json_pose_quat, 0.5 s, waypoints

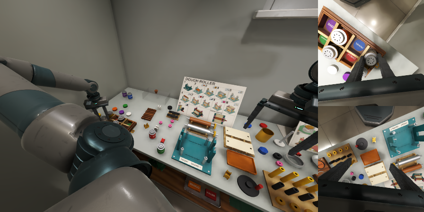R 575 32 266, 0 0 -100, 0 100 0, 128. L 93 745 62, 0 0 -100, -97 26 0, 42. Base. Head 55 38. Camera 103 73 606, 45 64 -62, 82 -58 0
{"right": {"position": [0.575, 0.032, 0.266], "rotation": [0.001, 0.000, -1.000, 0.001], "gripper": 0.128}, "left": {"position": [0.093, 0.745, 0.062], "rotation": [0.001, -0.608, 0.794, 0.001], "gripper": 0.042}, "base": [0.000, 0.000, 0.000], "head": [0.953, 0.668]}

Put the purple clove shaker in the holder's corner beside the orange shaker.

{"left": {"position": [0.093, 0.746, 0.079], "rotation": [0.002, -0.608, 0.794, 0.002], "gripper": 0.058}}
